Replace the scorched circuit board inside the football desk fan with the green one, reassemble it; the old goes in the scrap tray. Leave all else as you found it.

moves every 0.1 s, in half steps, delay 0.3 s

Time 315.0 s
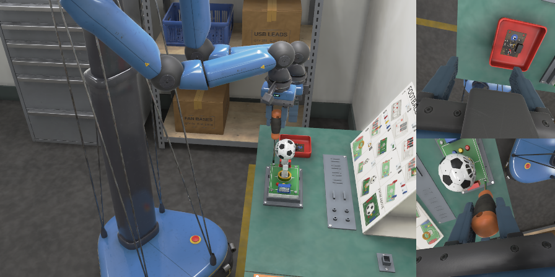C537 R544714544500600500402500519033e465662536 L566738593500600500483500401084e487681606

R501502498501400498500
R500510500500482500500
R499516502500570500500
R497510501500610500500
R497510501500618500500
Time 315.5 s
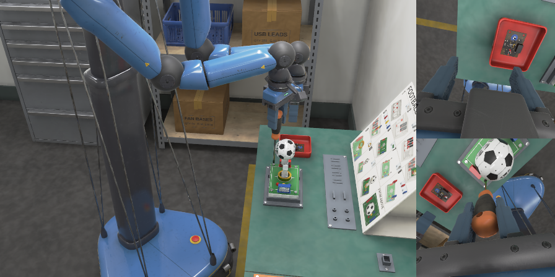C537 R545714544500600500436500423033e465662536 L566738593500600500483500401084e487681606

R497510501500618500500
R499508502502616501500
R499508502502618501500
R499508502502618501500
R499508502500618500500
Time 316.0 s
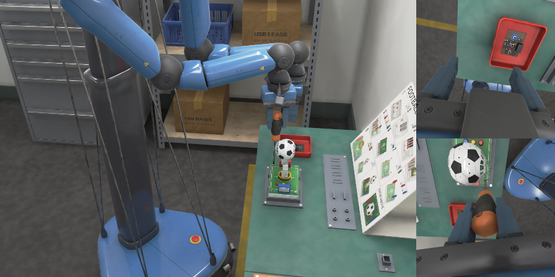C537 R544716544501600500400501504033e465662536 L566738593500600500483500401084e487681606

R498508503500618500500
R501508503501618498500
R501508503503616499500
R502508501503618499500
R502508501501618498500
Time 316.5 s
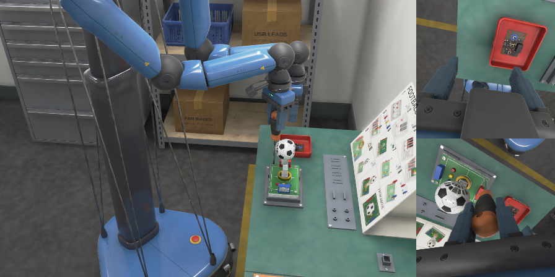C537 R544716545500600499461501592033e465662536 L566738593500600500483500401084e487681606

R502508501501618498500
R502508501501618498500
R502508501501618498500
R503508499501618498500
R503508499501618498500
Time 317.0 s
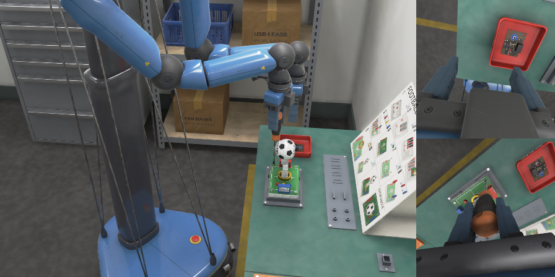C537 R544716545500600500565500576033e466662536 L566738593500600500483500401084e487681606

R503508499500618500500
R501508498500618500500
R501508498499610497500
R500508500499568497500
R500508500498524499500
